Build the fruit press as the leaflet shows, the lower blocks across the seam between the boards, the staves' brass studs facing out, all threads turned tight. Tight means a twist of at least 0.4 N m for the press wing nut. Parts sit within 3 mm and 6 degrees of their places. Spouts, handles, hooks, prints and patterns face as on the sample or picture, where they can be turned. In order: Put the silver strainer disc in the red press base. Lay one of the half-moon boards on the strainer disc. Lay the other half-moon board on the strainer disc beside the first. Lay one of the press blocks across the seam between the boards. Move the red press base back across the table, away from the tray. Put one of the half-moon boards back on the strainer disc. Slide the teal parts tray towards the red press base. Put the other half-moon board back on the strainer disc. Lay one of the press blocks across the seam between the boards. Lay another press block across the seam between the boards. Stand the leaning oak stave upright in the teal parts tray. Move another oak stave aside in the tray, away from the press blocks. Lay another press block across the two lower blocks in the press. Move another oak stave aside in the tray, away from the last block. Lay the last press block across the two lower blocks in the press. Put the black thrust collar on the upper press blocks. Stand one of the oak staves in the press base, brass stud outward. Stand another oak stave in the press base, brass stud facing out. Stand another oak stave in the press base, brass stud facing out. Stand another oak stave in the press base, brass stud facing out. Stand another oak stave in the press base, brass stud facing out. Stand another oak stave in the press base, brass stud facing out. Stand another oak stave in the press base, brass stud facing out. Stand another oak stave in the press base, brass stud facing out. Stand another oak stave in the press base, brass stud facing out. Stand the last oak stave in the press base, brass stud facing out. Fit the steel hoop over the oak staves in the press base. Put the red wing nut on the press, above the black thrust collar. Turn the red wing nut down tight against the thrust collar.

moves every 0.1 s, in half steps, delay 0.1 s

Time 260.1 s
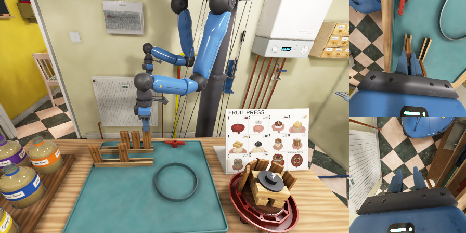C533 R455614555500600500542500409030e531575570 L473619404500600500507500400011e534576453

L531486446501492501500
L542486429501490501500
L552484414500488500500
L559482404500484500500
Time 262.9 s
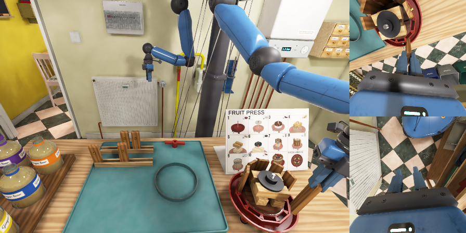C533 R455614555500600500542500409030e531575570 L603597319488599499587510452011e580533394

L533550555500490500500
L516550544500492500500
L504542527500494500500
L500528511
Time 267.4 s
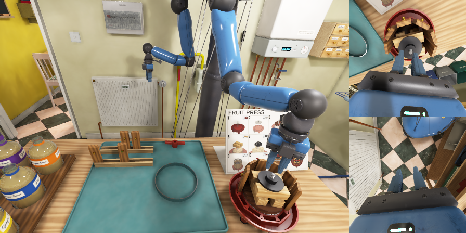C533 R455614555500600500542500409030e531575570 L584605341500600499585500448024e566562416

L391516553501524501500
L393520551500522500500
L394520553500524500500
L394520553501526501500
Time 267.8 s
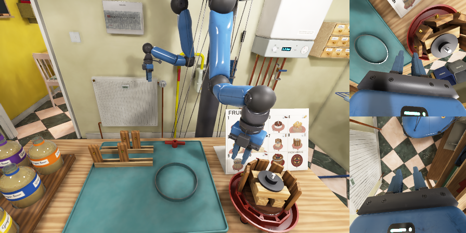C533 R455614555500600500542500409030e531575570 L560608353500600499575499434024e555570429

L393516551501526501500
L394510550501524501500
L396506551501524501500
L396504554501526501500
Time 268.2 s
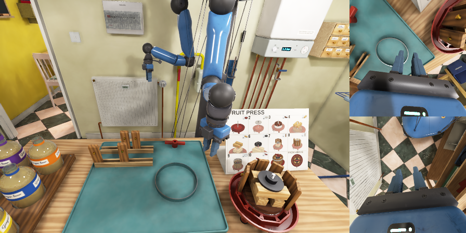C533 R455614555500600500542500409030e531575570 L536611364500600499561500421024e548574439

L396504554500526500500
L396506554500526500500
L396506554501526501500
L397508556501524501500
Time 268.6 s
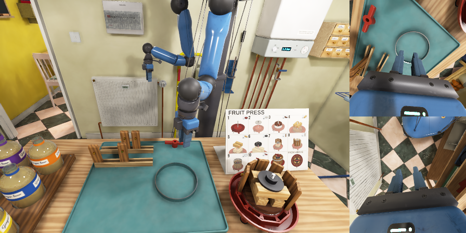C533 R455614555500600500542500409030e531575570 L513613375500600499544499410024e543576446

L396510554501524501500
L394510556501522501500
L394510556501522501500
L396512554501520501500
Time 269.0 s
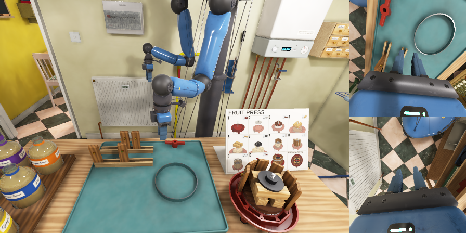C533 R455614555500600500542500409030e531575570 L490615388500600500527500404024e538576449

L398512554501518501500
L403512553500516503500
L417512544499514501500
L435510534500510500500
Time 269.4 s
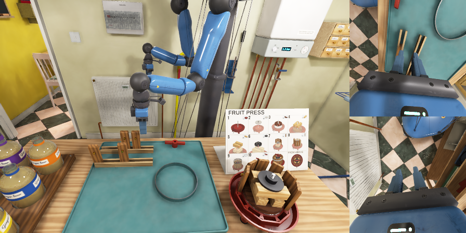C533 R454614555500600500542500409030e531575570 L468618399500600500514500401024e530574449

L458510523501506501500
L475508511
L489506506501502501500
L496502501
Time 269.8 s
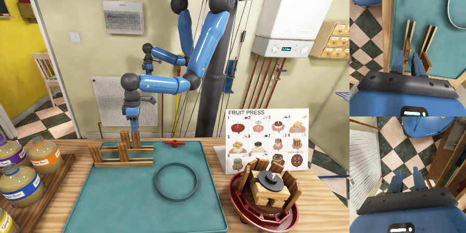C533 R454614555500600500542500409030e531575570 L460620404500600500510500401024e525573449

hold
hold
hold
L500516500
L500530500
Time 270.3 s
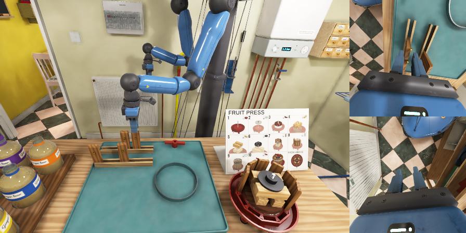C533 R455614555500600500542500409030e531575570 L459620404500600501509501400024e525573448

L501530501
L501522501
L500512500
hold
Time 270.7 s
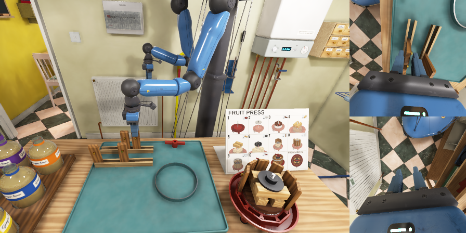C533 R455614555500600500542500409030e531575570 L459626404500600501510501400024e525573449

hold
L500498500500500500476
hold
hold
hold
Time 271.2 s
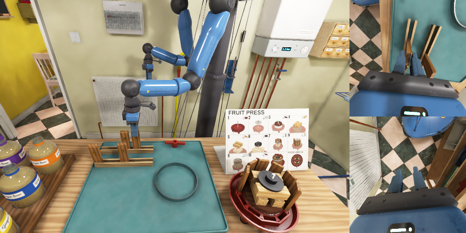C533 R455614555500600500542500409030e531575570 L459626404500600501510501400012e525573449

hold
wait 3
L500484500
L501468499
L501456499
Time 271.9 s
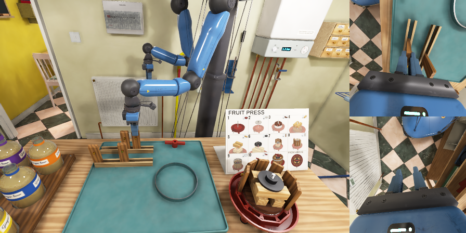C533 R454614555500600500542500409030e531575570 L459625404500600501510501400011e525573449

L506452497
L517452486
L532456470
L554466449500498500500
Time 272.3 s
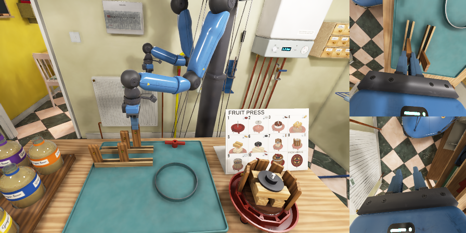C533 R454614556500600500542500409030e531575570 L461615402500600501510501400011e525572448

L572478433500494500500
L585486426501492501500
L589492425501492501500
L592496425500490500500
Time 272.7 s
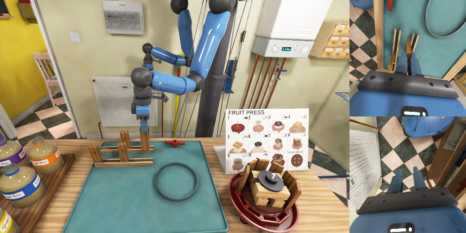C533 R454614555500600500542500409030e531575570 L476610389499600501513502401011e530573444

L590496426500490500500
L589496425501490501500
L590494423501488501500
L593492423500488500500
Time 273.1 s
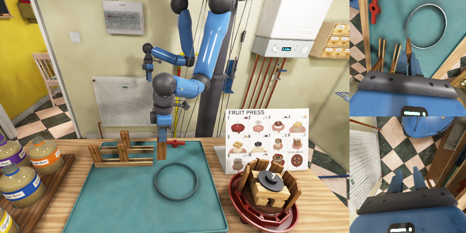C533 R455614555500600500542500409030e531575570 L496609373497600503520503402011e535572438

L594492425500488500500
L590490426501488501500
L589486428501488501500
L589480428501488501500
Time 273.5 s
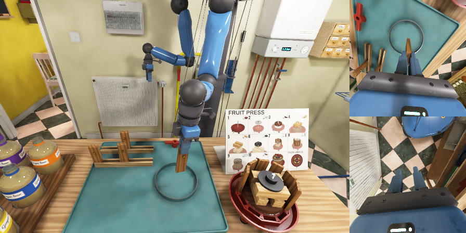C533 R455614555500600500542500409030e531575570 L516607356496600504529505405011e540569429

L592478428501488501500
L592474428500488500500
L592472430500488500500
L593470432501488501500
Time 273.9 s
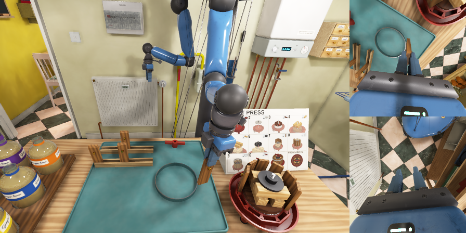C533 R454614555500600500542500409030e531575570 L537603341494600504538506408011e547562415

L596470435500490503500
L600472442499490501500
L603476450500490500500
L607482457500492500500
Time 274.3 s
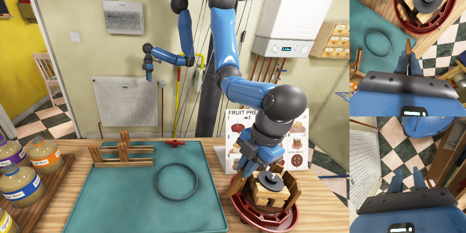C533 R455614555500600500542500409030e531575570 L558597327492600505545508411011e557551403

L612490467500494500500
L612500481
L606508493
L591514500
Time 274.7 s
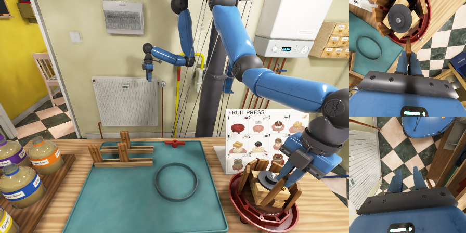C533 R455614555500600500542500409030e531575570 L583595319491599505549509413011e569539394

L572514504
L547514504
L525512503
L510508504
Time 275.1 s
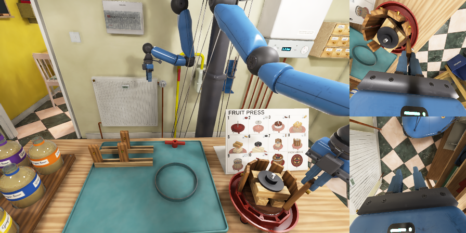C533 R455614555500600500542500409030e531575570 L599598320491599505549508413011e578533392

hold
hold
hold
R500504500 L500504500
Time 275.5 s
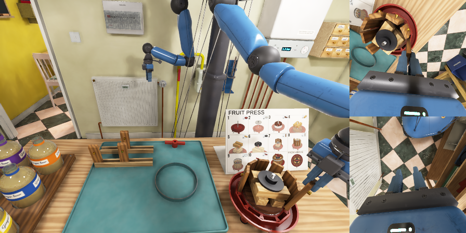C533 R454614555500600500542500409030e531575570 L600599320492600505549508413011e578533393

R500518500e500518500 L500516500e501516499
R501534501e500536500 L500532500e500536500
R500544500e500544500 L500544500e500544500
R500542500e500542500 L499542499e500540500
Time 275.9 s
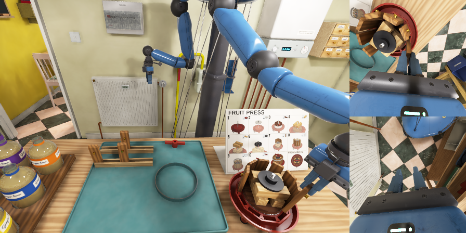C533 R455619556500600500542500409030e531579570 L600605321491600505549508413011e578536393

R500536500e500542500 L500536500e500542500
R500522500e499528499 L500520500e500530500
hold
hold
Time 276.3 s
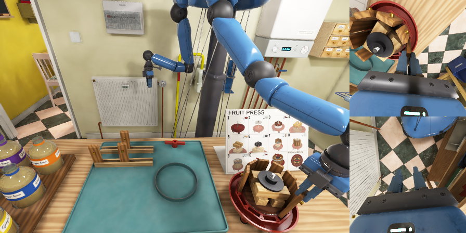C533 R455626555500600500542500409030e531587570 L600611320492600505549508413011e578545393

hold
hold
L500502500
L499506501
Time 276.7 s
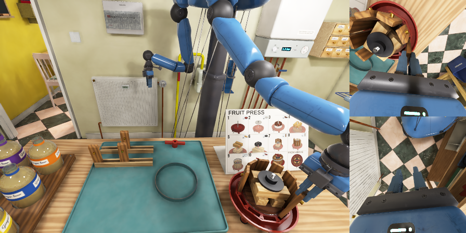C533 R455626555500600500542500409030e531587570 L600611320492600505549508413011e578544393

L499508501
L500508503
L503506500
L506502500
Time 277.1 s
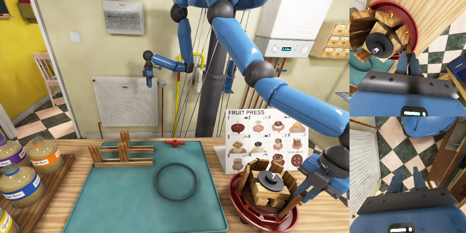C533 R455626555500600500542500409030e531587570 L600613321491600505549508413011e578544393

L507502499499500499500
hold
L501504501499500496500
L499506501496500493500
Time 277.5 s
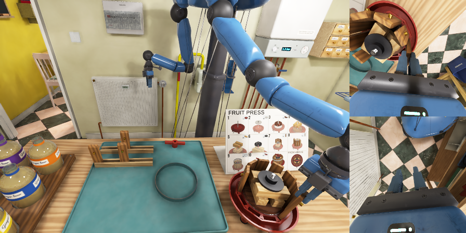C533 R455626555500600500542500409030e531587570 L601613320492600504549508413011e579544392

L497508503497500492500
L496510501497500492500
L496508501497500494500
L496506504497500494500
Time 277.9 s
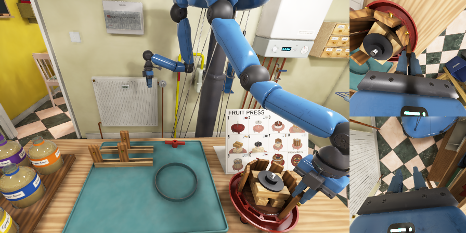C533 R454626555500600500542500409030e531587570 L599615321496600502550504413011e576549395

L496506504497500494500
L494508503497500494500
L494508503499500496500
L496510501
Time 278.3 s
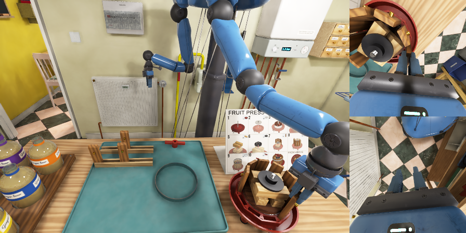C533 R455626555500600500542500409030e531587570 L598616322500600500550500413011e574554397

L499512501
L500510500500500500510
hold
L499500501
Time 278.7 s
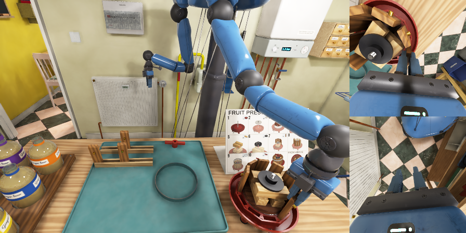C533 R455626555500600500542500409030e531587570 L598618322500600500550500413011e574554398

hold
hold
hold
hold
